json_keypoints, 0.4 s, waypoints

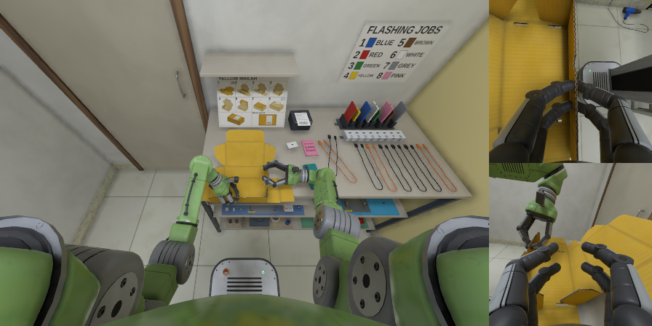R 507 -98 121, 15 98 -10, 96 -12 24, 34, tips 19 -25 146, 18 25 147, -18 25 147, -18 -24 146. L 419 48 49, -12 -44 -89, -99 5 11, 0, tips 18 12 144, 18 0 143, -18 -1 144, -18 11 142. Base. Head 0 56. Camera 104 -1 806, 56 0 -83, 0 -100 0
{"right": {"points": [489.7, -215.6, 132.3, 481.4, -94.3, 114.0, 533.6, -100.8, 127.0], "thumb": [18.7, -25.2, 146.5], "index": [18.4, 24.9, 146.6], "middle": [-18.4, 25.0, 146.6], "ring": [-18.4, -24.4, 146.3]}, "left": {"points": [433.3, 100.9, 155.9, 409.0, 48.8, 50.2, 428.9, 47.8, 48.0], "thumb": [18.4, 11.7, 144.3], "index": [18.4, -0.3, 143.0], "middle": [-18.4, -1.4, 143.7], "ring": [-18.4, 11.1, 141.9]}, "base": [0.0, 0.0, 0.000], "head": [0.000, 0.978]}

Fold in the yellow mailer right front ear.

{"right": {"points": [499.1, -197.1, 124.6, 505.0, -74.5, 117.4, 557.0, -88.8, 117.4], "thumb": [18.7, -25.4, 146.5], "index": [18.4, 24.6, 146.1], "middle": [-18.4, 24.7, 146.1], "ring": [-18.4, -24.8, 146.3]}, "left": {"points": [433.6, 100.8, 155.6, 409.1, 48.6, 49.9, 428.9, 47.6, 47.6], "thumb": [18.4, -16.7, 125.9], "index": [18.4, 31.0, 120.7], "middle": [-18.4, 30.7, 120.5], "ring": [-18.4, -23.8, 116.0]}, "base": [0.0, 0.1, 0.000]}
